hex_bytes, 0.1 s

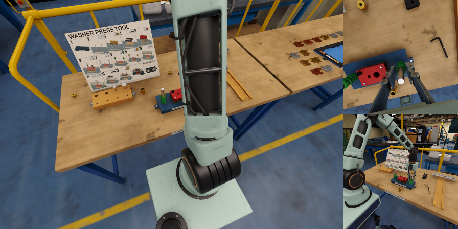R 134 547 521, -1 100 1, 94 0 34, 31. Base. Camera 625, 0 85 53, 100 0 0

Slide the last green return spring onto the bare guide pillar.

8027FB80A800800800D66800800800
